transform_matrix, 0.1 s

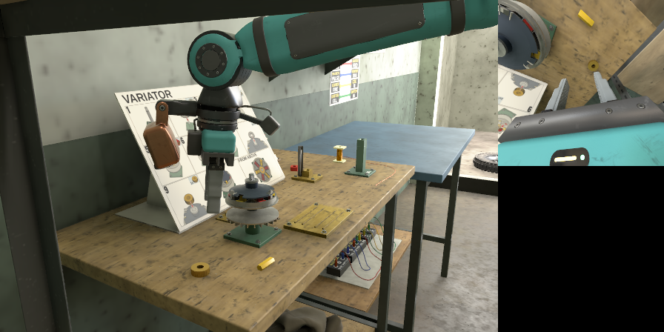R 623 -56 116, 11 2 -99, -32 95 -2, 48. Camera 455 563 344, 16 -95 -26, -99 -16 -2
matrix: -0.941 -0.320 0.106 0.623 -0.320 0.947 0.018 -0.056 -0.106 -0.017 -0.994 0.116; gripper: 0.048

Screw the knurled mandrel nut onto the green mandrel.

matrix: -0.922 -0.387 0.011 0.637 -0.387 0.922 -0.001 -0.023 -0.010 -0.005 -1.000 0.073
